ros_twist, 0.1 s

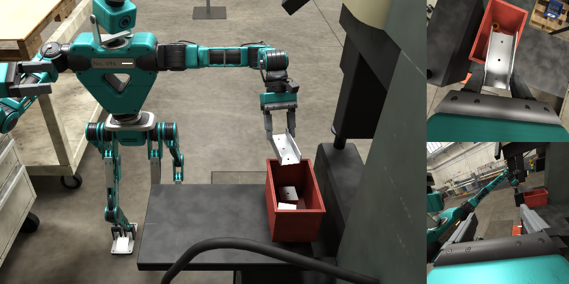R 441 -83 377, -27 96 -7, 96 27 -11, 94. L 470 555 206, 50 9 -86, 16 -99 -1, 55. Camera 1356 370 865, -79 -1 -61, -1 100 -1

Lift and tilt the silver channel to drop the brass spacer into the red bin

right_twist: {linear: {x: 0.000, y: 0.000, z: 0.000}, angular: {x: 0.00, y: 0.00, z: 0.00}}
right_gripper: {position: 0.094}
left_twist: {linear: {x: -0.001, y: 0.000, z: 0.000}, angular: {x: 0.00, y: 0.00, z: 0.00}}
left_gripper: {position: 0.045}
